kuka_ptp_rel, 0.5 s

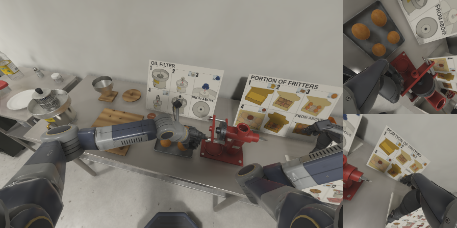R joints 22 36 39 116 -1 -114 -37, 358 -477 1071, 0 0 -100, 91 -42 0, 96, tips 15 -12 123, 21 106 124, 4 106 125, -13 107 122, -28 104 102. L joints 20 60 -95 92 58 -46 149, 434 -151 978, -4 -96 -28, -38 -24 89, 0, tips 21 -44 80, 17 -51 126, 6 -44 74, -10 -40 66, -22 -39 60. Torso joints 670. Base. Head 0 50. Camera 111 -1 1527, 64 0 -77, 0 -100 0

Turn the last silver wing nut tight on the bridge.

L: PTP_REL {A1 -0.44, A2 1.36, A3 1.71, A4 0.82, A5 1.23, A6 -1.81, A7 0.28}
L: SET_index({index_x -1.3, index_y -1.6, index_z 0.4})
